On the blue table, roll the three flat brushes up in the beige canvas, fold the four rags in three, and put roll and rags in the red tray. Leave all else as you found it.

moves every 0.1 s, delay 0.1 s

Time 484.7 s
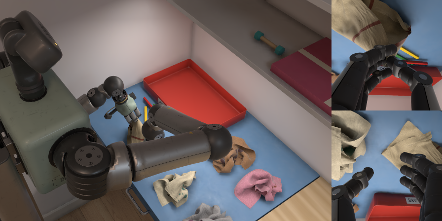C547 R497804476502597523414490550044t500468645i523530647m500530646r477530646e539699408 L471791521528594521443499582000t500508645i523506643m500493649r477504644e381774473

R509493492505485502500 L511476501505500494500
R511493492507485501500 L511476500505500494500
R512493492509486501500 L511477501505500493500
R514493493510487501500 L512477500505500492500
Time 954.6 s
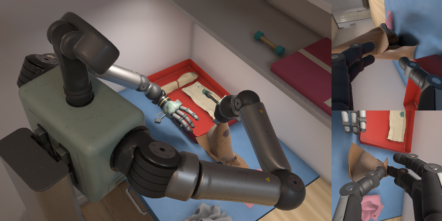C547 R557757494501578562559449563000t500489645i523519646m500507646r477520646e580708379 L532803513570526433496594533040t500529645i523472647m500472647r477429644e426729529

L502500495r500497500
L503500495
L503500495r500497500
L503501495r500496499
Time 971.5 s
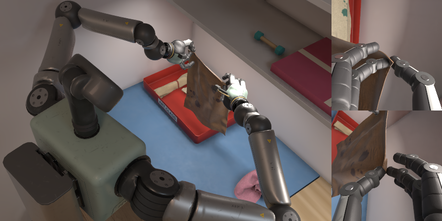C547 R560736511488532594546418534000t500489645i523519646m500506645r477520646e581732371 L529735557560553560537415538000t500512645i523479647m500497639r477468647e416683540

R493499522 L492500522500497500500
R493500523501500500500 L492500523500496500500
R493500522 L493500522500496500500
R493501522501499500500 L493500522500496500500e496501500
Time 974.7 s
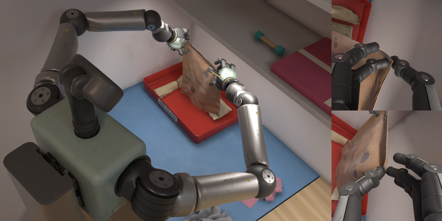C547 R558751549484533593550421536000t500489646i523519646m500506645r477520646e574740406 L526750594545564562537424552000t500512645i523479647m500497639r477468647e419692542

R500499498
hold
hold
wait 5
R497501497 L498501498
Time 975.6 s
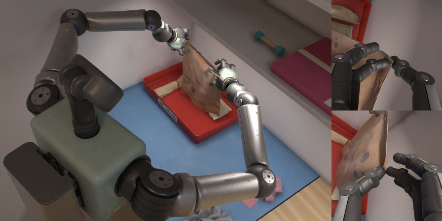C547 R558751549484533593550421536000t500489646i523519646m500506645r477520646e574740406 L527750594545564562537424552000t500512645i523479647m500497639r477468647e420692542

R493504496499499501500 L497503497499500501500
R490507494499498501500 L495506496498499501500
R489508493499498501500 L495508495498499502500e503499499
R489509492499498501500 L493509494497500502500
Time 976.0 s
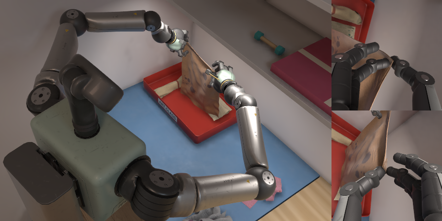C547 R554754547482534592550422539000t500489646i523519646m500506645r477520646e574742405 L525753593543567561538425555000t500512645i523479647m500497639r477468647e419692542

R489510492498498501500 L493509493497500503500
R489511492499498501500 L491510492497500503500
R490510492499498502500e500503497 L490510491496500503500
R491510492499497502500e500502497 L489510492495500503500
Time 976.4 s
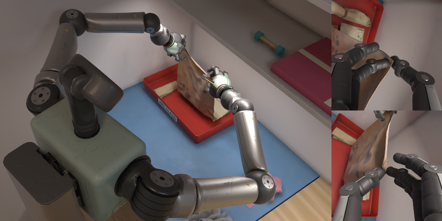C547 R550759544479536591550424542000t500489646i523519646m500506645r477520646e574744403 L521758590540571557541430558000t500512645i523479647m500497639r477468647e418692542

R490510493499497501500e499503498 L489510492495500503500
R490512492499497501500 L489510491496500504500
R491511492499498501500 L489511491496500504500
R492511493499498502500 L490510492495500503500m500508496
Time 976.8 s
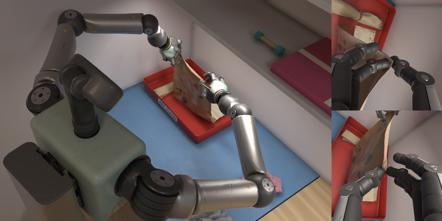C547 R546764541474537589550426545000t500489646i523519646m500506645r477520646e574746401 L517763587537577552545436563000t500512645i523479647m500497639r477468647e417693542

R491512493498498502500 L490510492495500503500
R491511493498498502500 L490511493495500504500
R491511493499498501500 L490512493495500504500
R492512493499498501500m500492496 L491511493495500503500
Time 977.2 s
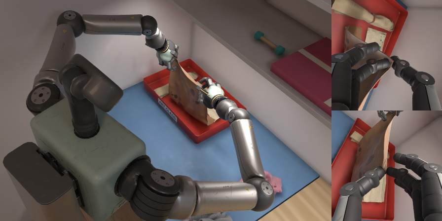C547 R542769538471538588550428548000t500489646i523519646m500506645r477520646e573748399 L512769584533583546548444568000t500513646i523479647m500498639r477468647e416694543

R492512493498498502500 L491511492496500503500
R492512493498498502500 L490511492496500504500
R491512493499498502500 L490512493495500504500
R492512493499498502500 L491512493495500503500
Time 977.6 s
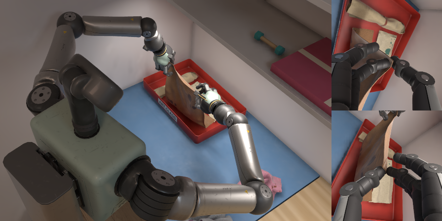C547 R539775536467540586551431551000t500489646i523519646m500506645r477520646e572751398 L508774581528587540551451571000t500513646i523479647m500498639r477468647e416696543

R492512494499498501500 L491512493496500503500
R494510495499498501500 L493509494496500503500
R495507496499499501500 L495506496497500502500
R498503497 L497503497
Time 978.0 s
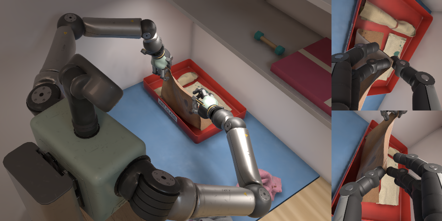C547 R536780534464540584551433554000t500489646i523519646m500506645r477520646e571753397 L506779579525590535552457574000t500513646i523479647m500498639r477468647e416697543

hold
hold
R499499499
hold
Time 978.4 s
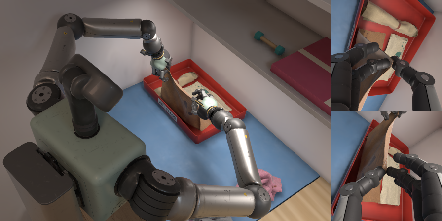C547 R536780534464541584551433554000t500489646i523519646m500506645r477520646e571753397 L505779579525591534552458574000t500513646i523479647m500498639r477468647e416698543

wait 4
R502501500 L500501499
R504504502 L499504499
R507508505 L499508499501501501500
R509510506e499498509 L500510500501501500500
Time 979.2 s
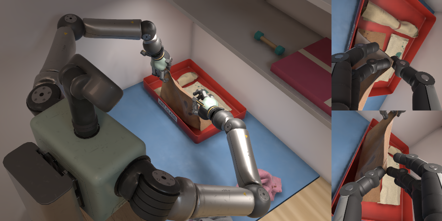C547 R538782535464541584551433554000t500489646i523519646m500506645r477520646e571753398 L505781579525591535553457573000t500513646i523479647m500498639r477468647e416699543

R510510506500499500500 L502510501501502499500
R511509506 L503510503502503498500
R510510506500499500500 L506509504503504498500
R510509507500499500500 L508509505502504498500
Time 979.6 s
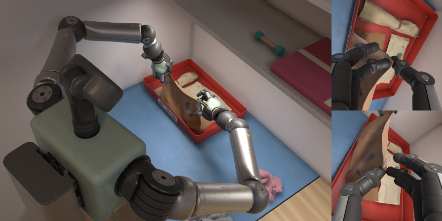C547 R542787539463541584550433555000t500489646i523519646m500506645r477520646e570753401 L507786580528589536555454570000t500513646i523479647m500498639r477468647e416701544

R511509507500499500500 L509510506502503498500e510505500
R511509507500499500500 L510510506503503498500
R511509506500499500500 L510508506503503498500
R511509506 L509508506502503498500
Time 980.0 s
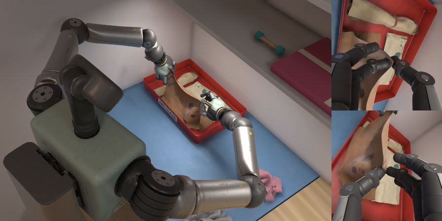C547 R547792542462541583549433556000t500489646i523519646m500506645r477520646e569752406 L511791584532587537557451566000t500513646i523479647m500498639r477468647e418703544

R510510506500499500500 L509509505
R510509506 L508509505501502499500
R511509507 L509509506502502499500
R512509506500499500500 L509510506502502499500
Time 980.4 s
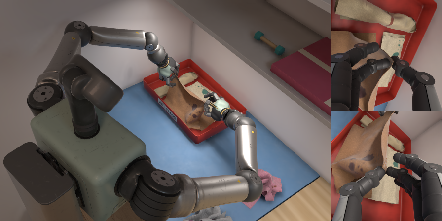C547 R552796546461541582549433556000t500489646i523519646m500506645r477520646e566752411 L516795587534586538558449563000t500513646i523479647m500498639r477468647e421706544

R510509506 L509509505501502499500
R510509506 L509508506501502499500
R510509507500499500500 L509509505501502499500
R511508506 L509508505501502498500
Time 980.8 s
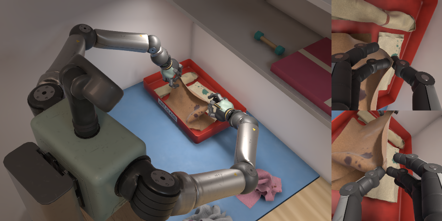C547 R557801549459541582548433557000t500489646i523519646m500506645r477520646e563750418 L520800590537585538560447560000t500513646i523479647m500498639r477468647e426710543

R508507505 L507507505501502499500
R505505503 L505504503501501499500
L503501501
R501499498
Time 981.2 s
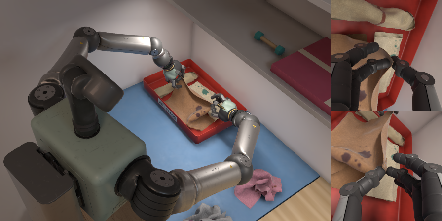C547 R560803552459541582548433557000t500489646i523519646m500506645r477520646e561749423 L523802592539584538560446559000t500513646i523479647m500498639r477468647e428712543

hold
hold
R499499498500499500500
hold
hold
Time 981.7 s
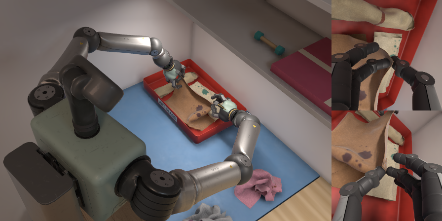C547 R560803551458541581547433558000t500489646i523519646m500506645r477520646e561749424 L523802592539584538560446559000t500513646i523479647m500498639r477468647e428712543

hold
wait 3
R496496497500502502500 L498496497500500501500
R493493494500504504500 L495492494
R490489491501507505500 L493488492500499501500
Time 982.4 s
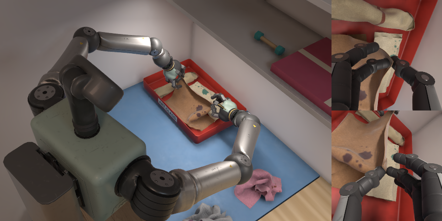C547 R559802551459540582550435557000t500489646i523519646m500506645r477520646e562751420 L522802591538584538560446559000t500513646i523479647m500498639r477468647e427711543

R488486490501508507500 L491486491499498501500
R488486489501509508500 L490485490499498501500
R488486490501509508500e502513479 L490486491499498501500
R488488491500509509500 L491487492499498501500
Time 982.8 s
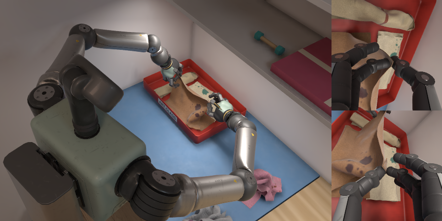C547 R554797547466536587563440549000t500489646i523519646m500506645r477520646e564758408 L518796588536585538559448561000t500513646i523479647m500498639r477468647e423707544

R490488492501509509500 L492488493499498501500
R491489492501509508500 L493489493499498501500
R491489492501509508500 L494489493499498501500
R491489493501509509500 L493490494499498501500
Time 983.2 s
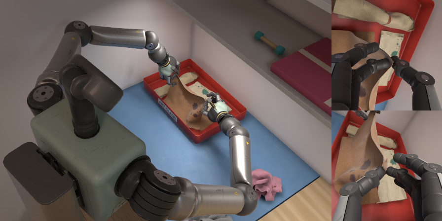C547 R550792544474532591576449540000t500489646i523519646m500506645r477520646e563764401 L515791585534586538558449564000t500513646i523479647m500498639r477468647e420705544

R492491494500509509500 L494491495499498501500
R493492494500509509500 L494491495499498501500
R493493494501509509500 L494491494499498501500
R493492494501510509500 L495492494
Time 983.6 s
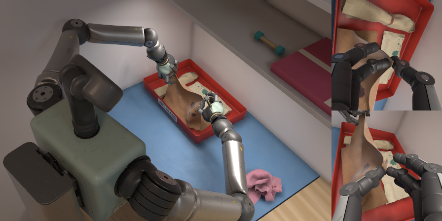C547 R547789542482529594587461528000t500489646i523519646m500506645r477520646e560769396 L512788583531587537557451566000t500513646i523479647m500498639r477468647e418703544

R492492495501510509500 L495492494500499501500
R493492495501510508500 L495492495499498501500e502494499
R493494494500510508500 L495492496e501494499
R494494495500509509500 L496493495500498500500e500495499
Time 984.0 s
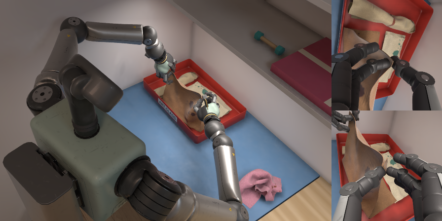C547 R544786540493526596595473514000t500489646i523519646m500506645r477520646e556774393 L510785581530588537556452568000t500513646i523479647m500498639r477468647e417700544

R494493496501510509500 L496493495500498500500e502498500
R494493496501510509500 L496493496499498501500e503499500
R495494496500510509500 L496494496e502499500
R496494496500510509500 L497494496499499501500e503497499
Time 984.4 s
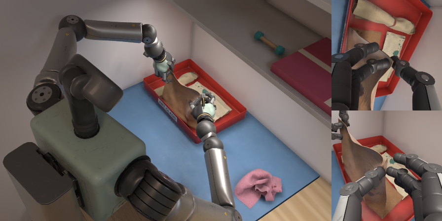C547 R542783538503526596599486500000t500489646i523519646m500506645r477520646e551778392 L508782580528588537554453570000t500513646i523479647m500498639r477468647e417699544

R496494497501510509500 L498494497499498501500
R497494497501509509500e491506505 L499494497
R498494498501509509500 L500493498500498500500
R498493498500510509500 L499494498
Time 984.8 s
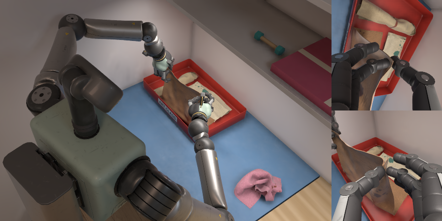C547 R541781538513527595599500486000t500489646i523519646m500506645r477520646e546782393 L508780579527589537553455572000t500513646i523479647m500498639r477468647e417697543

R499494499500510509500 L499494498
R499494499501510508500 L499494498501500499500
R499494499501510509500 L500494498502500499500
R499494499500510509500 L500494499
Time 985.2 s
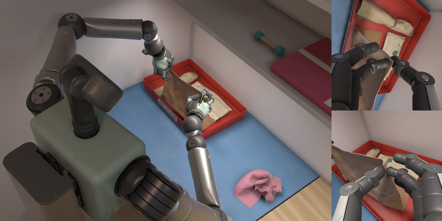C547 R541779538523529593595513472000t500489646i523519646m500506645r477520646e540785397 L507778579527589538552454572000t500513646i523479647m500498639r477468647e416697543

R500494499500510509500 L500494499501500499500
R500495499500510509500 L501495499501500499500
R499494499500510509500e493499515 L501495499501500499500
R500494500501510508500 L501494499502500499500
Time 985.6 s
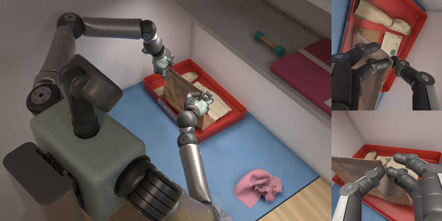C547 R541777538532534588587526458000t500489646i523519646m500506645r477520646e536786402 L508776579528588539551452571000t500513646i523479647m500498639r477468647e416696543

R501494500501510508500 L500494499
R500494500500510509500 L501495499501500499500
R501495500500510509500 L501495499501500499500
R501495501500510509500 L501495500
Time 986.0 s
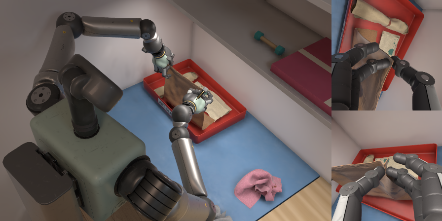C547 R541775538540538583576537446000t500489646i523519646m500506645r477520646e533785409 L508774579529587541551450570000t500513646i523479647m500498639r477468647e415696543

R502494501501510509500 L502495500501500499500
R502495500500510509500 L503495500502500499500
R502495500500510508500 L503496500
R502495501500508507500e502490516 L502496500
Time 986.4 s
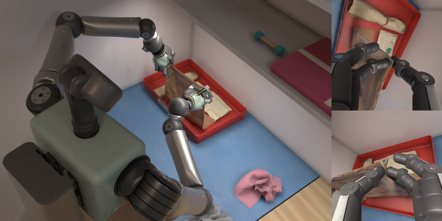C547 R542773539546544577561547436000t500488646i523519646m500506645r477520646e532781417 L509772580530585542550448569000t500513646i523479647m500498639r477468647e415695543

R502497500500506505500 L502497500501500499500
R501498499
R500498498500501501500
R500498498
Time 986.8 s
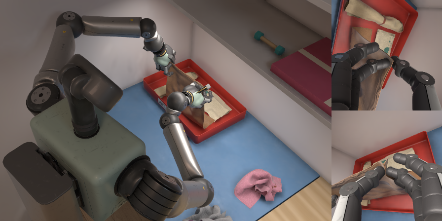C547 R543773540549547573554550432000t500488646i523519646m500506645r477520646e533778420 L510772581531585543550447569000t500513646i523479647m500498639r477468647e415695543

hold
hold
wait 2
R497502496501501501500 L497502497499500501500
R494506494502502502500 L494505495498500502500
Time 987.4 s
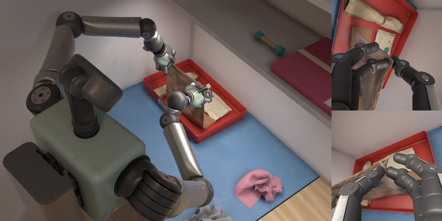C547 R543773540549547573553550432000t500488646i523519646m500506645r477520646e533779420 L510772581531585543550447569000t500513646i523479647m500498639r477468647e415695543

R492510492503503504500 L491509493497499503500
R491512492503503505500 L490511492495499503500
R493512493503503506500 L492511493495500504500
R495510494504504506500m500492496 L495510496496500504500
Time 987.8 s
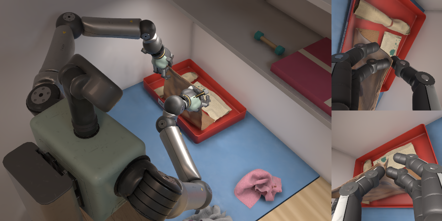C547 R539778537549548573547556432000t500488646i523519646m500506645r477520646e530782418 L506777578527589538551454572000t500513646i523479647m500498639r477468647e415697543

R498509496504505507500 L498509497497500502500
R500508498504505508500 L500508499
R500507499504505508500 L501507500
R502506500504505507500 L501507500
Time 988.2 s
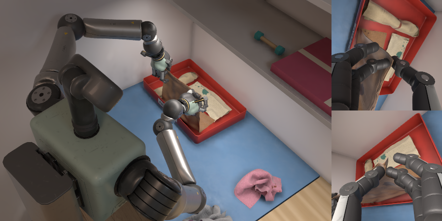C547 R539782536548549573535565433000t500488646i523519646m500506645r477520646e524785416 L506781578525591535553458574000t500513646i523479647m500498639r477468647e417698543

R504507501e493504498 L503507501501502500500
R506509502501501501500e496503496 L505508502502503499500
R509510503e495503497 L507510503503503498500
R510510505e494503499 L508510505503504498500
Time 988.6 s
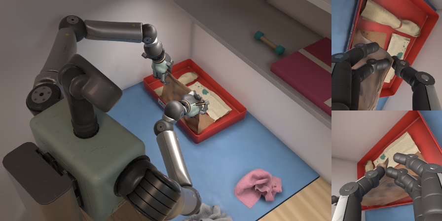C547 R541786538548550572530568433000t500488646i523519646m500506645r477520646e522786415 L507785579526590535554456571000t500513646i523479647m500498639r477468647e417701544

R511510507 L509510506502504498500
R512510507 L510510506502503498500
R512510507 L510510506503503498500
R512510506m500492496 L510509506503503498500
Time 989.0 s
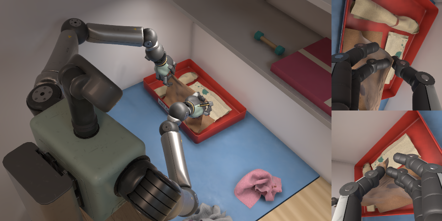C547 R545791542548550572530568433000t500488646i523519646m500506645r477520646e519787416 L512790582531588537557452567000t500513646i523479647m500498639r477468647e419704544

R511510505 L509509505502503498500
R511509505 L509509505
R511509506 L508510505501502499500
R510509506e502497504 L509509506502502499500
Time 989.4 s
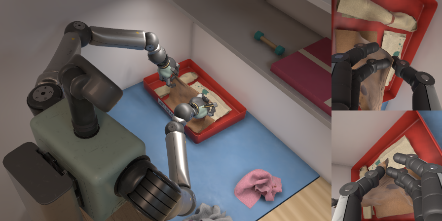C547 R550795545548550572530568433000t500488646i523519646m500506645r477520646e518787417 L516795585534586538558449564000t500513646i523479647m500498639r477468647e422707544

R511508506 L509509506502502499500
R511509505 L510509506501502499500
R511509505e494498507 L510508506501502499500
R510508505e490498509 L509508505501502499500
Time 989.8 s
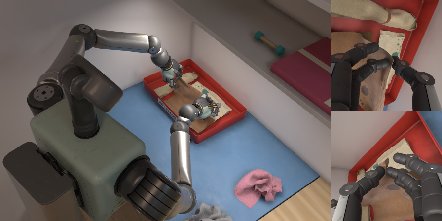C547 R555800549548550572530568433000t500488646i523519646m500506645r477520646e518786419 L520799589536585538559447561000t500513646i523479647m500498639r477468647e426710543

R508507504e493497508 L507506504501502499500
R506505502 L505504503501501499500
R503501501
R501499499
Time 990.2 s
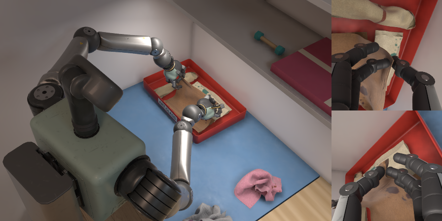C547 R558803551548550572530568433000t500488646i523519646m500506645r477520646e516785421 L523802591538584538560446559000t500513646i523479647m500498639r477468647e428712543

L500498499
hold
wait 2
L500499498
Le498513500
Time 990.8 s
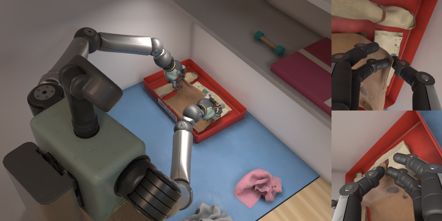C547 R558803551548550572530568433000t500488646i523519646m500506645r477520646e516785420 L523802591538584538560446559000t500513646i523479647m500498639r477468647e429712543

Le496521500
L498500499e494523500
Le496522499
Le497523498
